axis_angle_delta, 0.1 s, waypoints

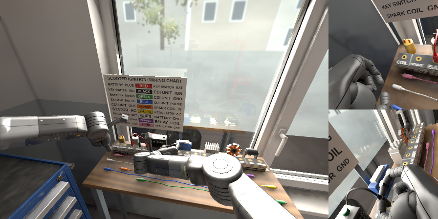R 664 -57 62, 89 -13 -43, -13 -99 4, 0, tips 18 34 107, 24 55 108, 7 45 63, -10 43 56, -22 41 51. L 597 245 117, 5 -8 -100, -83 -56 0, 6, tips 18 -32 106, 18 -62 108, 7 -43 74, -10 -40 66, -22 -39 59. Base. Camera 115 -1 546, 90 -3 -43, -3 -100 0

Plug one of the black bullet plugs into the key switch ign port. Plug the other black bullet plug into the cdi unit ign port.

right position: -0.2 -0.1 -0.2; rotation: 0.69 0.66 -0.30 0.7; gripper: 0.1; thumb: 0.1 2.0 -1.2; index: -0.1 -1.5 -1.1; middle: 0.0 0.0 0.0; ring: 0.0 0.0 0.0; little: 0.1 0.0 0.1
left position: 0.0 0.0 0.0; rotation: 0.44 -0.69 0.57 0.5; gripper: 0.6; thumb: 0.0 0.0 0.0; index: 0.0 0.0 0.0; middle: 0.0 0.0 -0.1; ring: 0.0 0.0 -0.1; little: 0.0 0.0 0.0
base: 0.0 0.0 0.0
